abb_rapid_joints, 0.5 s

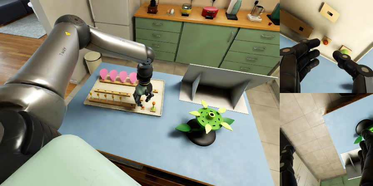R joints -11 146 20 102 -73 52 37, 464 -375 481, 0 0 -100, 0 100 0, 126, tips 0 -75 145, 23 74 147, 0 74 147, -23 74 147. L joints 98 41 -126 87 -60 8 -83, 559 310 80, -2 0 -100, 77 -63 -2, 25, tips 0 22 145, 23 -21 146, 0 -21 146, -23 -21 146. Torso joints 851. Base. Head 34 48. Camera 121 44 716, 56 37 -74, 55 -83 0
T_ROB_R: MoveAbsJ [-11.3,145.9,19.5,102.5,-72.9,52.5,37.1], vmax, fine, tool0;
T_ROB_R: g_MoveTo 126.1;
T_ROB_R: Set_thumb [0.0,-75.3,145.1];
T_ROB_R: Set_index [23.0,73.6,146.7];
T_ROB_R: Set_middle [0.0,73.6,146.7];
T_ROB_R: Set_ring [-23.0,73.6,146.7];
T_ROB_L: MoveAbsJ [98.4,40.6,-126.2,87.3,-60.3,8.2,-82.6], vmax, fine, tool0;
T_ROB_L: g_MoveTo 24.7;
T_ROB_L: Set_thumb [0.0,21.8,144.6];
T_ROB_L: Set_index [23.0,-20.7,146.5];
T_ROB_L: Set_middle [0.0,-20.6,146.4];
T_ROB_L: Set_ring [-23.0,-21.0,146.3];
Set_torso [850.6];
Set_base [0.0,0.0,0.0];
Set_head [33.5,47.7];

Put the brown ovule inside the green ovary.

T_ROB_L: MoveAbsJ [95.9,40.6,-126.5,85.9,-58.0,6.8,-83.0], vmax, fine, tool0;
T_ROB_L: g_MoveTo 24.4;
T_ROB_L: Set_thumb [0.0,22.3,144.7];
T_ROB_L: Set_index [23.0,-20.6,146.5];
T_ROB_L: Set_middle [0.0,-20.4,146.4];
T_ROB_L: Set_ring [-23.0,-20.4,146.4];
Set_head [33.6,47.7];
